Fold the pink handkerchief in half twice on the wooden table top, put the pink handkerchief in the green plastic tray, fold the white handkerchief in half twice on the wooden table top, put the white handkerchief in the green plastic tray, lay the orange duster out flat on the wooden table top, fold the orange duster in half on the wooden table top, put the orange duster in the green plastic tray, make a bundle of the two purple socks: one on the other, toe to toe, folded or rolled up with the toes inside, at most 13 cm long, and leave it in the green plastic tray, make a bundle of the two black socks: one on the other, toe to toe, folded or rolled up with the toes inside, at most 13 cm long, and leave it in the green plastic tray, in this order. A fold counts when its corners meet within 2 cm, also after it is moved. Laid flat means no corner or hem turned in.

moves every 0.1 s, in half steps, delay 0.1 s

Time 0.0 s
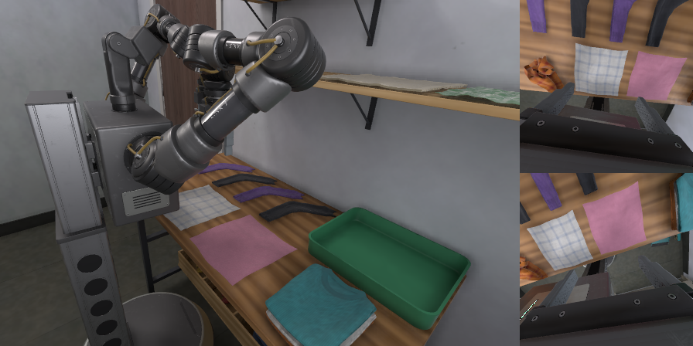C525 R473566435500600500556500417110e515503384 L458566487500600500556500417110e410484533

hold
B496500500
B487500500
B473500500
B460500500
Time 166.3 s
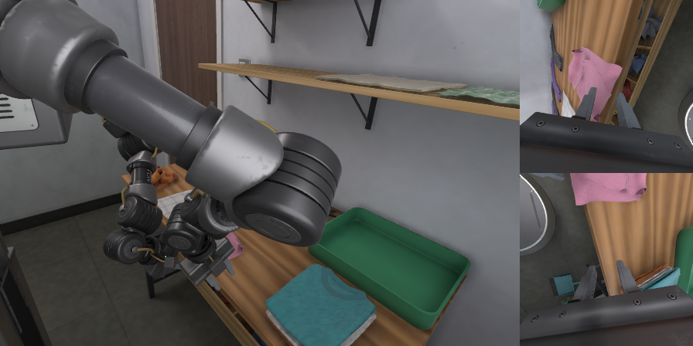C525 R485631377532591528568457560037e509536317 L458645408559561552454579459036e417568441

hold
L500500500500500500494
hold
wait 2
L500500500500500500494
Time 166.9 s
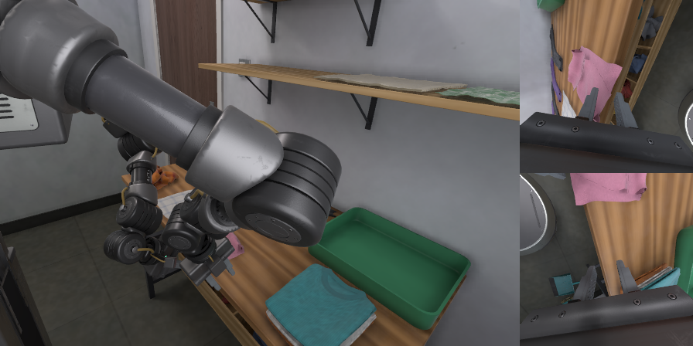C525 R485631377532591528568457560037e509536317 L458645408559561552454579459030e417568441

hold
hold
hold
L498500500500500500494
hold
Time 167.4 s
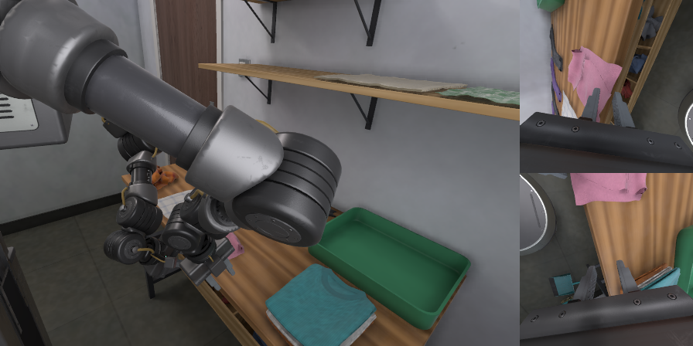C525 R485631377532591528568457560037e509536317 L458645408559561552454579459024e417568441

hold
hold
L500500500500500500494
hold
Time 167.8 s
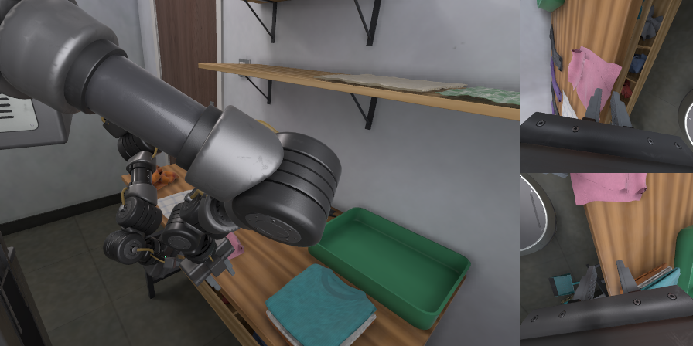C525 R485631377532591528568457560037e509536317 L458645408559561552454579459012e417568441

hold
hold
L500498500500500500496
hold
L500500502
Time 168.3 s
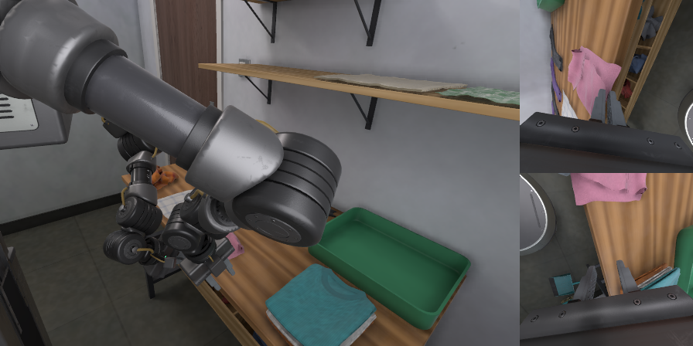C525 R485631377532591528568457560037e509536317 L458644408559561552454579459006e417568441

hold
L500500500500500500494
hold
hold
hold
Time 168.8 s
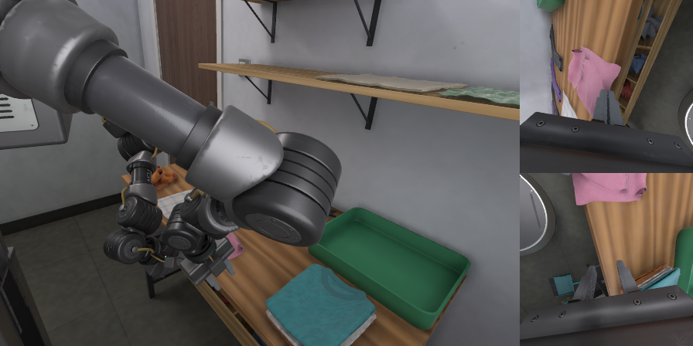C525 R485631377532591528568457560037e509536317 L458645408559561552454579459002e417568441

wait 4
R496500500500500498500 L500494502
R494500500502500496500 L498488504
R492502501504500496500e495510492 L498482506
R494502502504500496500e493512486 L498482506
R492502501504500494500e491514487 L496482506
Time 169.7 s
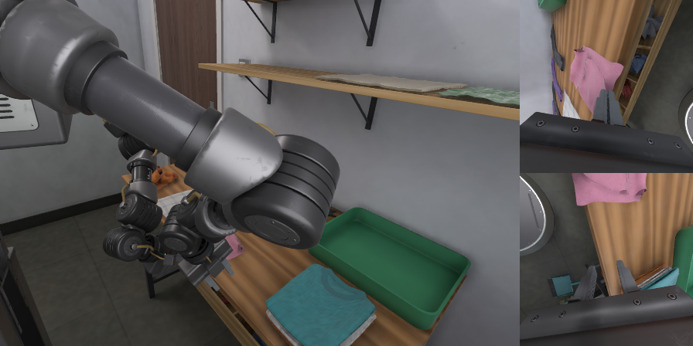C525 R484632377533590530567455559037e509537316 L458643408559562552454579459002e416568443

R490504501504500494500e490514493 L495480508
R486506503506500494500e494514504 L493478510
R486506505508500493500e495514518 L491478509
R481508509509500491500e493516540 L489476515498500502500
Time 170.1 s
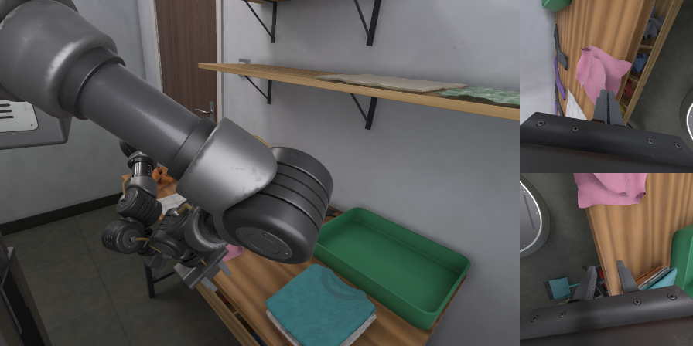C525 R482632377537587532565451558037e507539315 L457639410559562552454579459002e415569447

R482508507509500491500e488522555 L489474517496500504500
R479510509511500489500e469548540 L487474521496500506500
R479510509511500489503e447574515 L483474521496500506500
R477512509511500487500e433584506 L481474521496500506500
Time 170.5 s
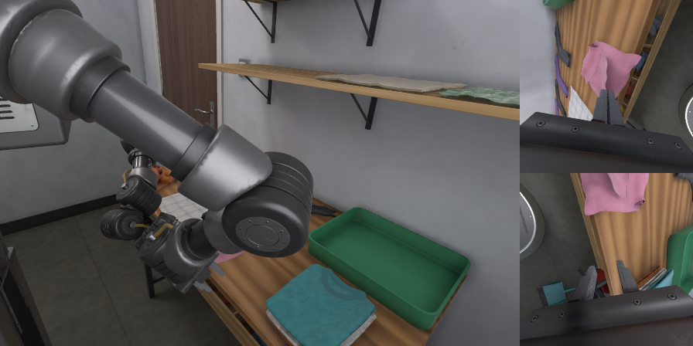C525 R478634378542583538562444555037e504545322 L455634413557564551452577457002e413569454

R477516513513500485500e427582513 L481476523496500506500
R475516516513502485500e425576509 L483480523496500506500
R473516520511502487500e421572481 L483486523496500506500
R473518520511502489500e418566463 L483488521496500504500
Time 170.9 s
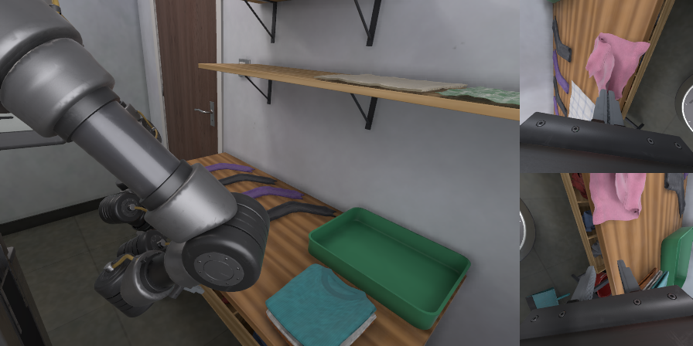C525 R473637380548576544556435551040e491560323 L451629417555568548449573455002e407570462

R473518518511502489500e422556461 L483490519496500504500
R473518520509500491500e429546475 L483490517
R473516522509500491500e435540486 L485492517498500504500
R475516522506500492500e443534490 L487494517
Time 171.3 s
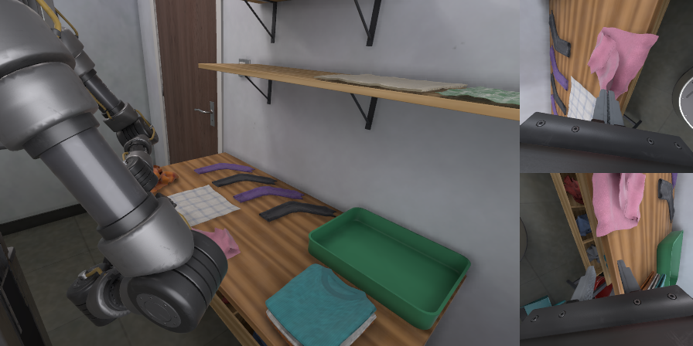C525 R467641384554569548552428546040e475572317 L447626421553571546446570453002e403571468

R475514522506500492500e444528492 L487496515498500504500
R479512519506500492500e452522495 L489498513
R481510517506500492500e458518499 L489498511496498502500
R487508515e470514500 L491498509498498502500
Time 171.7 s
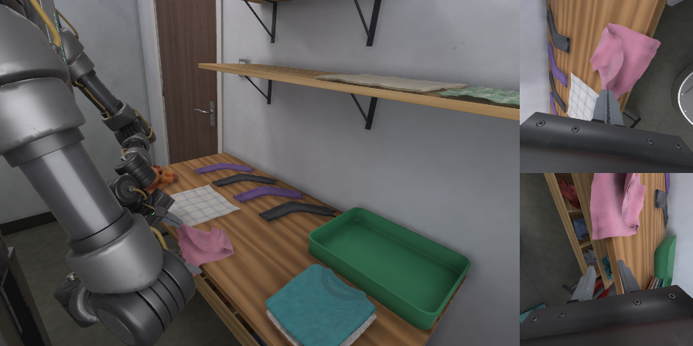C525 R462644389558564551548423543040e464578316 L445625425551573545445568452002e399571471

R491508515502500498500e478510501 L491500509
R495506516e484506501 L494502508
R499504518e486504501 L494500508
R503504518e490504501 L494500506
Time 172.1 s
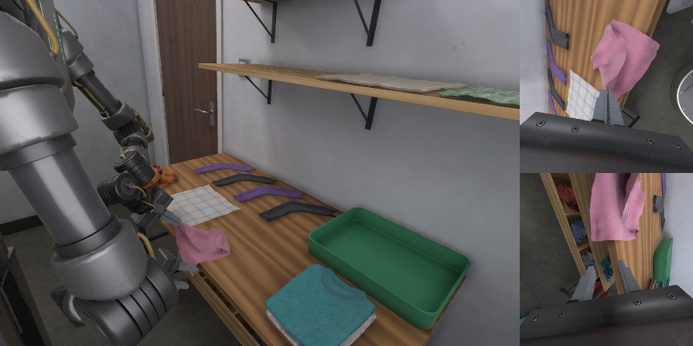C525 R460645392559562552546421541040e459580316 L443625426550574545445568451002e398571473

R503504516e490504501 L494500506
R501502512
hold
R500500500 L500500500
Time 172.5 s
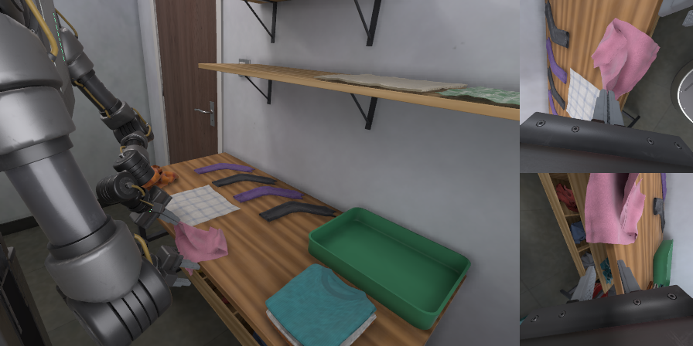C525 R461646395559562552546421541040e457581316 L442625427550574545445568451002e397571475

hold
hold
hold
R500492500500496500497
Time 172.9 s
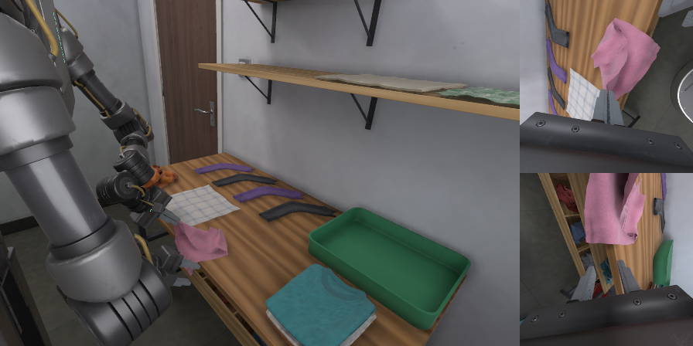C525 R461646395559562552546421541040e457581316 L442625427550574545445568451002e397571475

R500486502500494502500e509496485
R500480502498492502500e511494479
R500478504498490502496e511494479
R502478506498488502500
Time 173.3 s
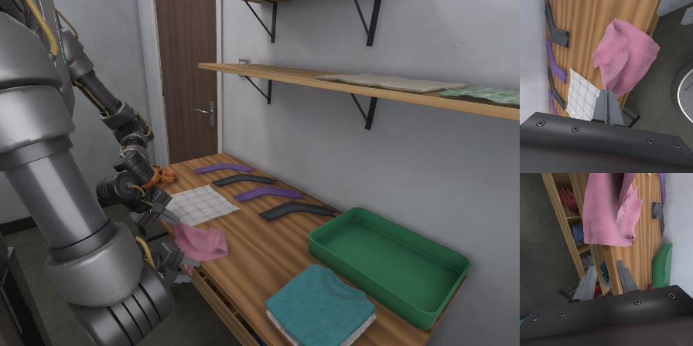C525 R461643395556563554545422544033e459580314 L442625427550574545445568451002e397571475

R501478510498488504496
R503482512496488504500
R503486514496488504500
R503490520496488502500
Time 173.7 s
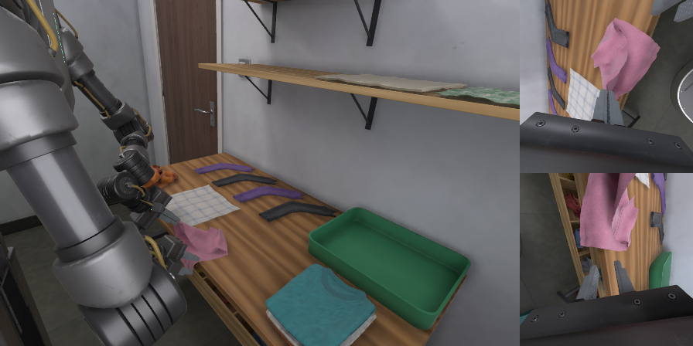C525 R461639397550565557543424549029e464578311 L442625427550574545445568451002e397571475

R502492526498488502496
R504494538498486502500
R505494544496486504500
R505494548496488504500
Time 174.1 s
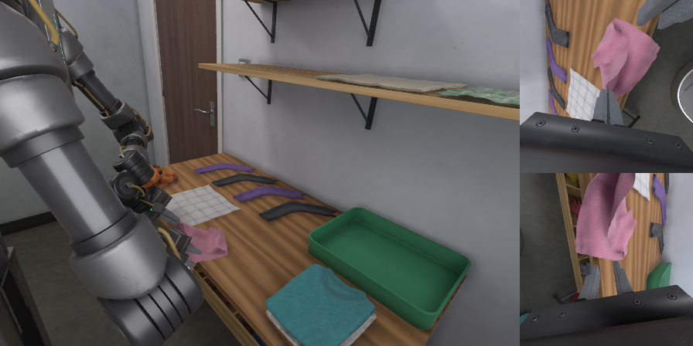C525 R462638404544567560539426555025e469575313 L442625427550574545445568451002e397571475

R505496546496488504496
R503498540496486502500
R506496534498488502500e529484518
R503500522498490502500
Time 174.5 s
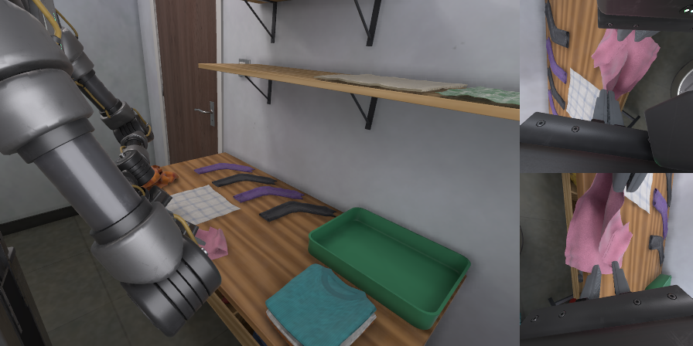C525 R463637412538570561535428560021e474573318 L442625427550574545445567451002e397571475

R503504514498492502500
R501514508
R504520506
R500522502
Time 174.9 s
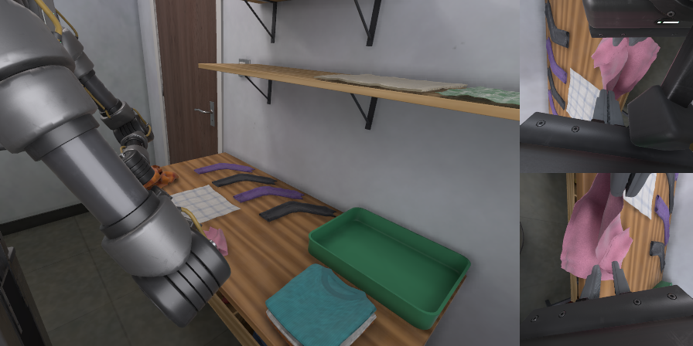C525 R463639415534570562533429562021e477571320 L442625427550574545445567451002e397571475

R500520502
R500518500
R502516500
R500510498
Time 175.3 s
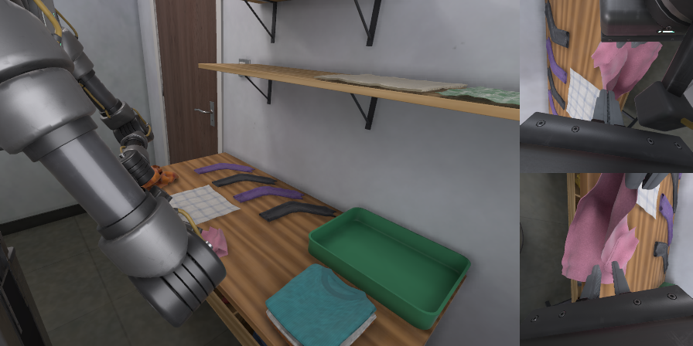C525 R464642416534570562533429562020e476572321 L442625427550574545445568451002e397571475

hold
hold
hold
R504510500 L504500502
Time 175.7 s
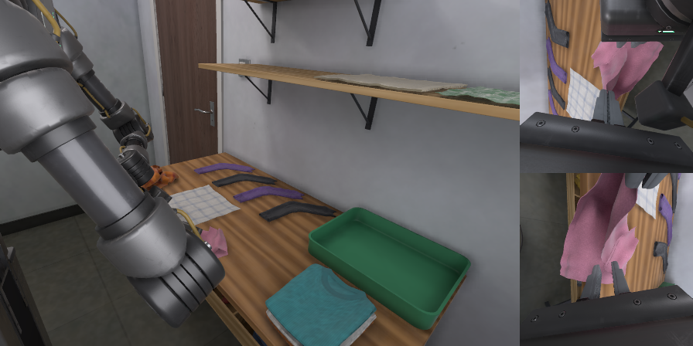C525 R464642416534570563533429562020e475572321 L442625427550574545445568451002e397571475

R506510500 L506500504
R512510503 L508500505
R516510503 L508500505
R520510503 L510500507
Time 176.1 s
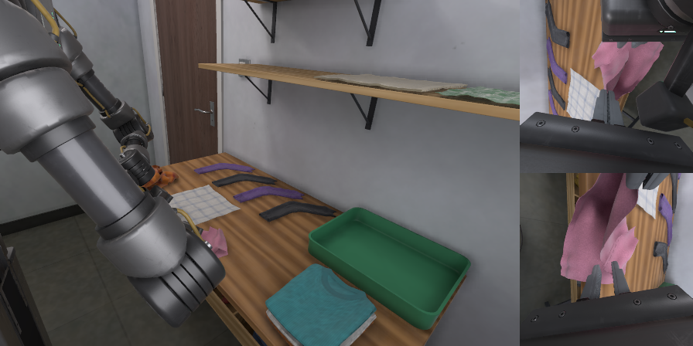C525 R464642416534570563533429562020e476572321 L443625428550574545445568451002e397571475

R522510503 L512500507
R524510504 L514500507
R526510506 L514500507
R526510506 L514500507
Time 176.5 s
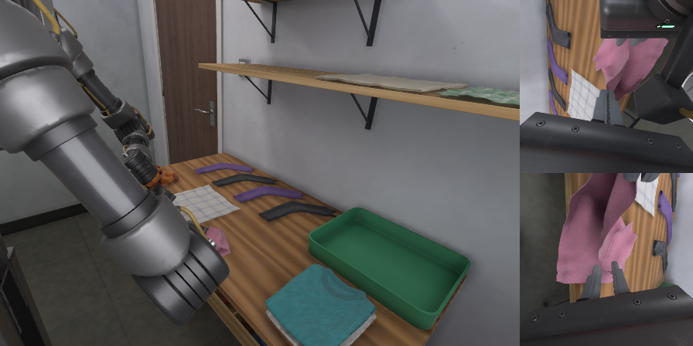C525 R467642417534570563533429562020e477571321 L445625429550574545445568451002e398570475

R526510506 L513500509
R524510506 L513500509
R522510503 L514500507
R520510503 L512502505
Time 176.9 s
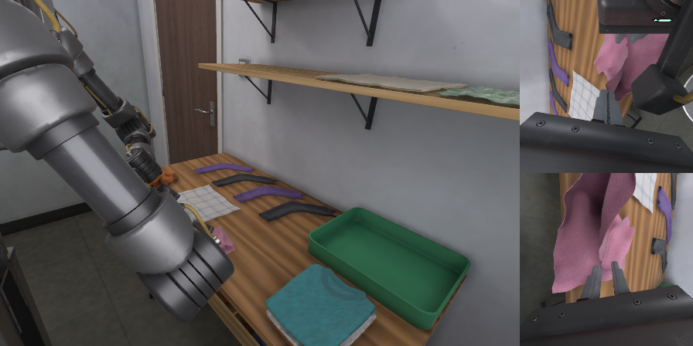C525 R471642419534570563533429562020e479570321 L447625431550574545445568451002e398569476

R520510503 L510502505
R518510501 L508500505
R514510501 L506500504
L504500502
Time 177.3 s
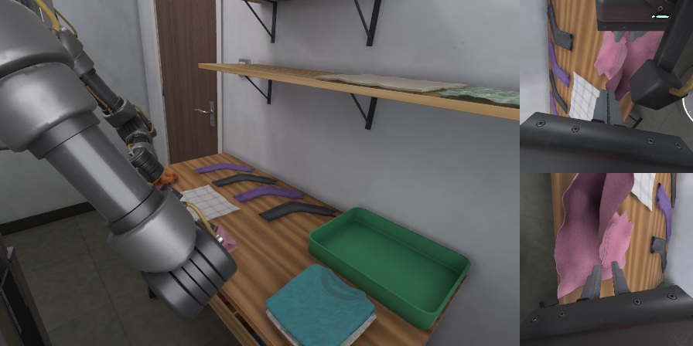C525 R474642420534570563533429562020e480569321 L449625431550574545445568451002e399569477

hold
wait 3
L504502502
hold
hold
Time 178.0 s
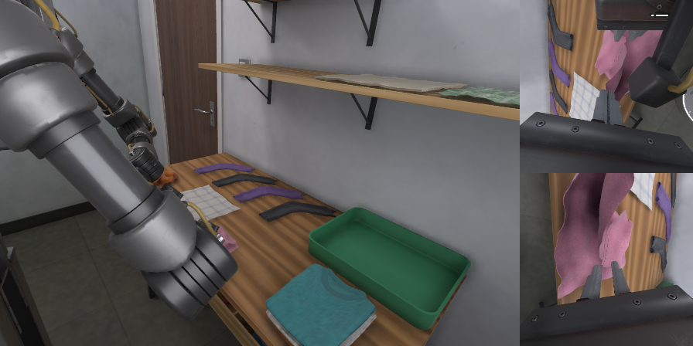C525 R475642420534570563533429562020e480569321 L449625432550574545445568451002e399569477

L502500500
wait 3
R502510496
R499510492
R493508490e500498498
R489508485
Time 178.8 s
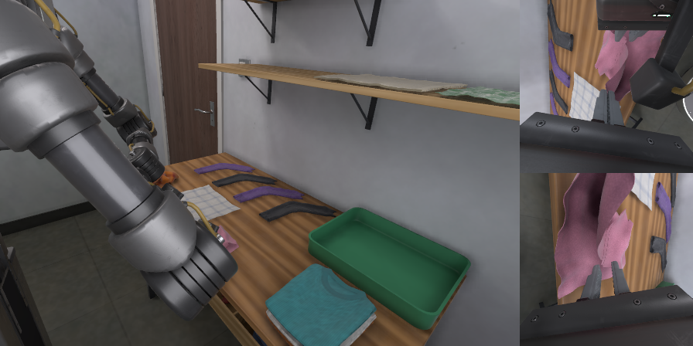C525 R474642420534570563533429562019e480569321 L449625432550574545445568451002e399569477

R487508485
R489508487
R493508490
R496508494
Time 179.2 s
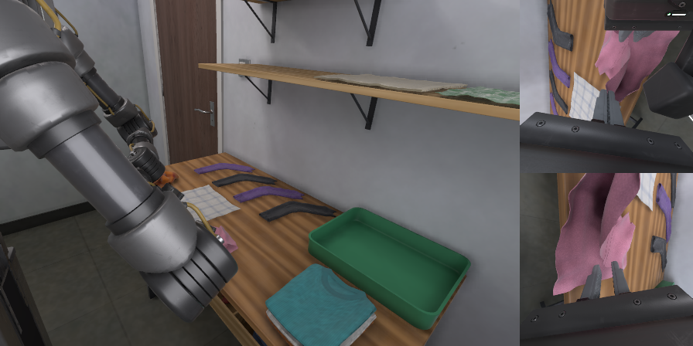C525 R473642418534570563533428561020e480569320 L449625432550574545445568451002e399568477

hold
hold
R498502496
R496494494
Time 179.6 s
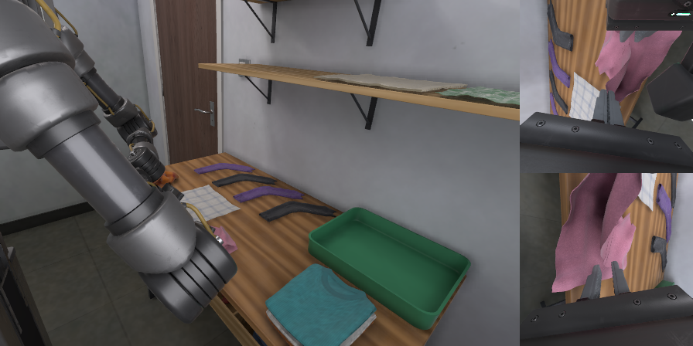C525 R472642417534570563533429562020e479569320 L449625432550574545445568451002e399568477

R496488494
R496482496
R496482494
R494482494500502500503
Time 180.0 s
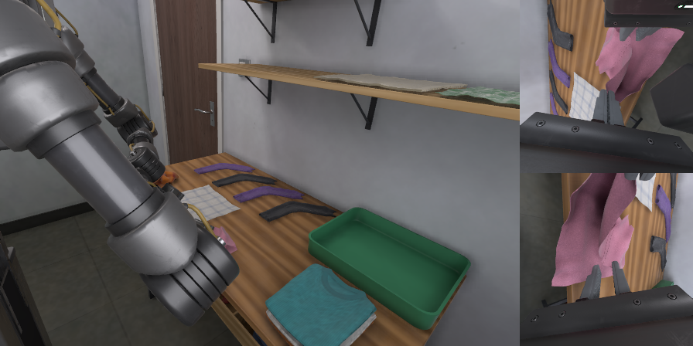C525 R471640416534571562533429562021e480569319 L449625432550574545445567451002e399568477

R493486490502504500500
R489488485504508498505
R488490475504510498500
R482490471502512498503
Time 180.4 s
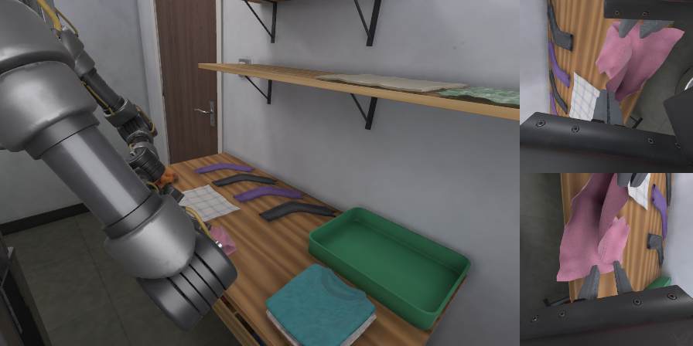C525 R470637414537569562535428560026e480569317 L449625432550574545445567451002e399568477

R480492467504512496500
R478492467504512496500
R476498466504512496500e466520496
R474502470504512496504
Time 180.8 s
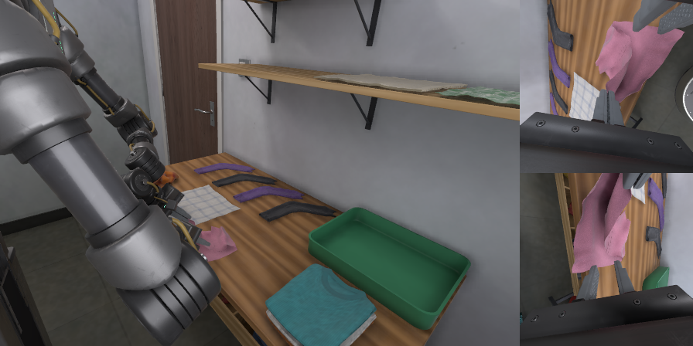C525 R466635407543567560539426555029e474572315 L449625432550574545445567451002e399568477

R470508472504512496500
R468512472504512496500
R470514474504510496500e443526488
R473516478504508496503e439524482
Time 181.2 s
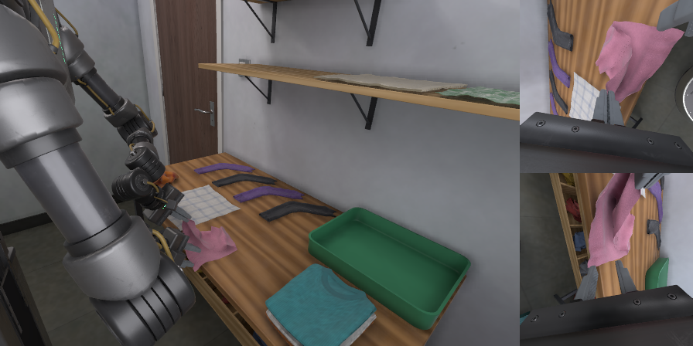C525 R460637401549564559541424550033e466577314 L449625432550574545445567451002e399568477

R481518483504508496500e445520482
R487518487504508496500e453514489
R494518494e466510494
R498518498e476506494
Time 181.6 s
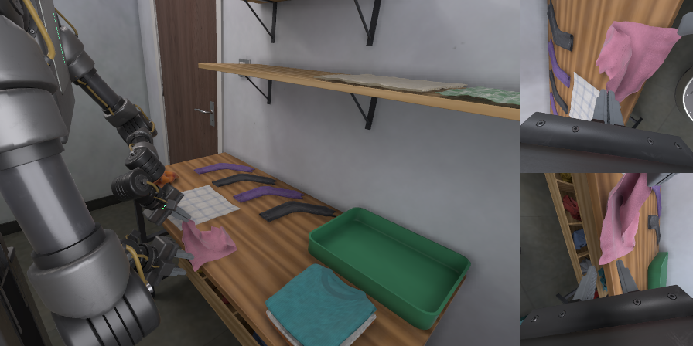C525 R456640398554562558542421545036e455581310 L449625432550574545445568451002e399568477

R500518502500502500500
R498520502
R498518502
R498516500
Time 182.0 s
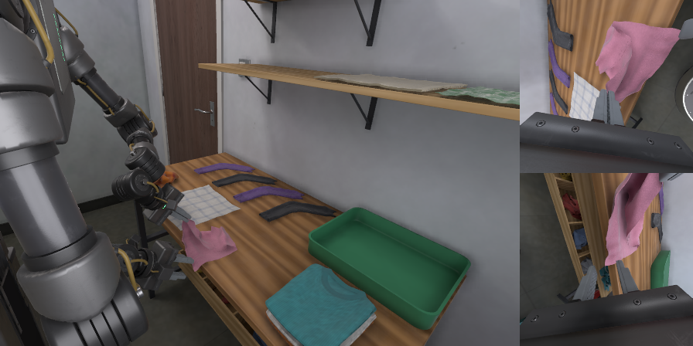C525 R456644398554561557542421545036e452582310 L449625432550574545445567451002e399568477

R500510500
hold
hold
hold
R502502504
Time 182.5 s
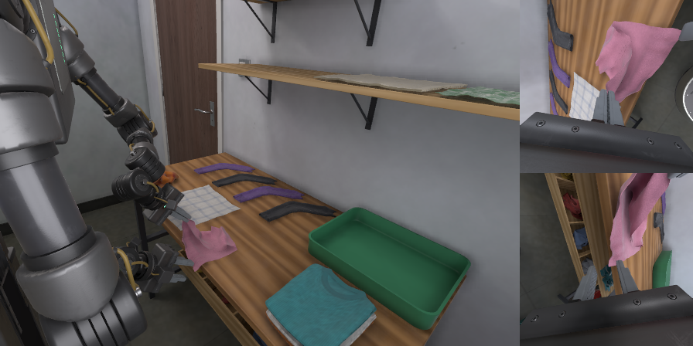C525 R456646398554561557542421545036e451582311 L449625432550574545445567451002e399568477

R505502508
R509504513
R513504515
R517502515
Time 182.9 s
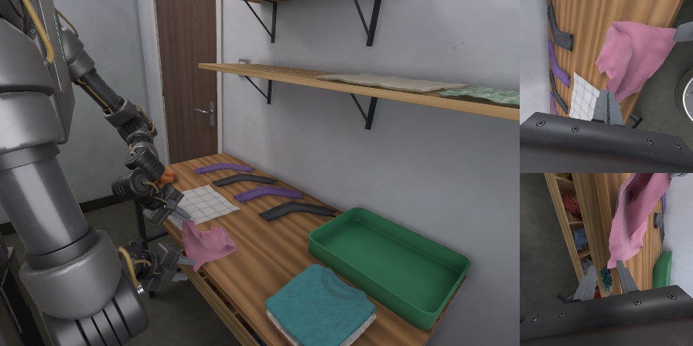C525 R457647400554561557542421545036e451582311 L449625432550574545445568451002e399568477

R517500517
R517500517
R515500515
R513498511
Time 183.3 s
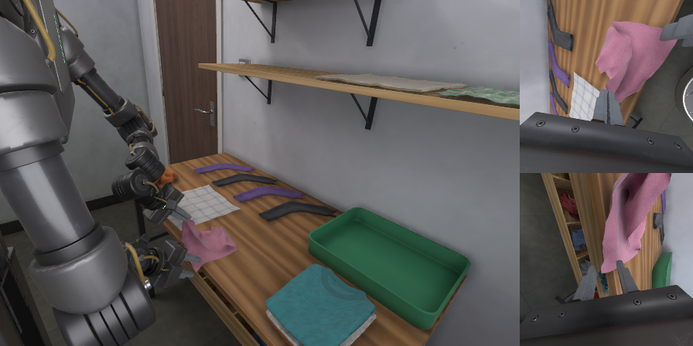C525 R461647403554561557542421545036e454582314 L449625432550574545445567451002e399568477

R509498509
R506500506
hold
hold
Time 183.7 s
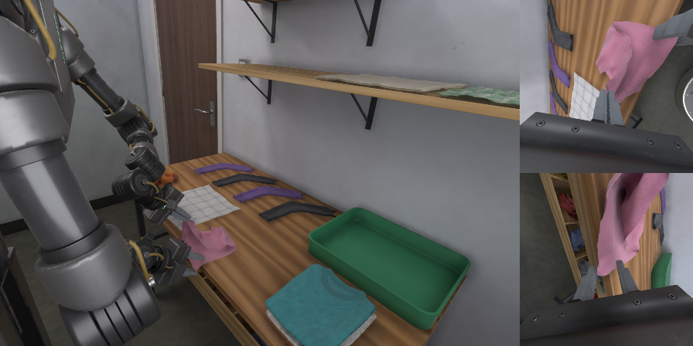C525 R463647405554561557542421545036e454582315 L449625432550574545445567451002e399568477

hold
R500500498500500500494
hold
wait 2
R500500500500500500494
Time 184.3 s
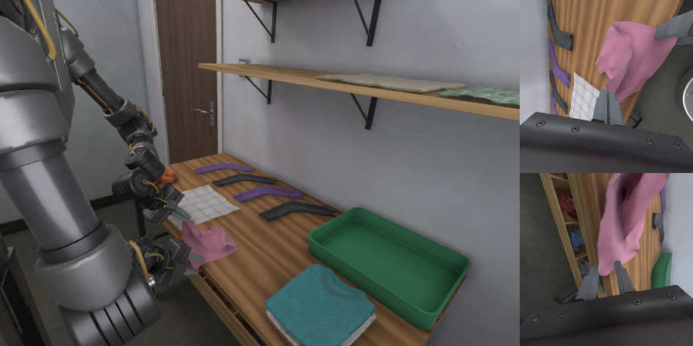C525 R463647405554561557542421545030e454581314 L449625432550574545445567451002e399568477

hold
hold
hold
R500500500500500500494
hold
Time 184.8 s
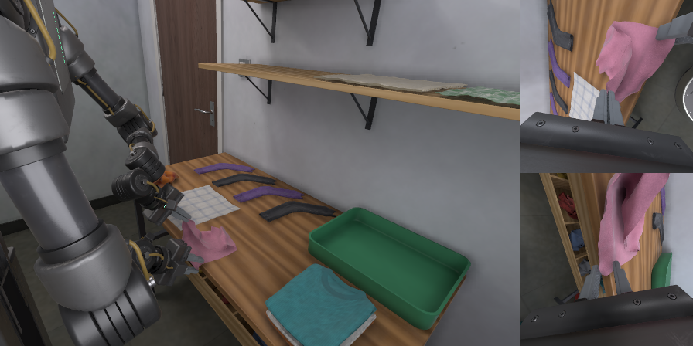C525 R463647405554561557542421545018e454581314 L449625432550574545445567451002e399568477

hold
hold
R500500500500500500494
hold
